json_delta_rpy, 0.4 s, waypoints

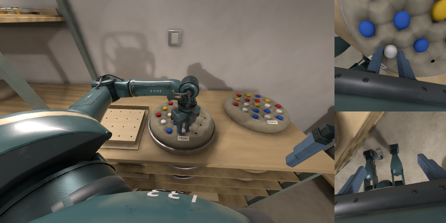R 323 -141 272, 0 0 -100, 0 -100 0, 110. L 407 190 93, -1 0 -100, 92 -39 -1, 31. Base. Head 36 40. Camera 98 50 478, 62 45 -64, 59 -80 0

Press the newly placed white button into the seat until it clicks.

{"right": {"position": {"x": 0.0, "y": 0.0, "z": 0.1}}, "left": {"position": {"x": 0.1, "y": 0.1, "z": 8.3}, "rotation": {"roll": 0.0, "pitch": -0.1, "yaw": 0.0}}}
